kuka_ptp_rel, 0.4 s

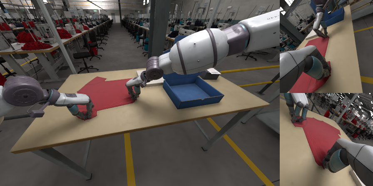R joints -26 139 49 115 79 -30 35, 716 -73 20, 0 -1 -100, 71 71 -1, 0, tips 20 52 152, 31 60 154, 6 60 152. L joints 98 68 -63 125 83 -60 0, 620 200 21, -1 -1 -100, -58 82 0, 0, tips 19 -48 153, 31 -63 155, 7 -63 154. Torso joints 291. Base. Camera 257 -17 431, 76 -15 -63, -20 -98 0

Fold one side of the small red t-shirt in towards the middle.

R: PTP_REL {A1 -1.22, A2 -1.34, A3 2.60, A4 -0.03, A5 0.79, A6 -2.12, A7 -1.71}
L: PTP_REL {A1 1.92, A2 -0.85, A3 0.89, A4 -1.05, A5 1.80, A6 -2.04, A7 -0.21}
SET_torso({t1 1.2})
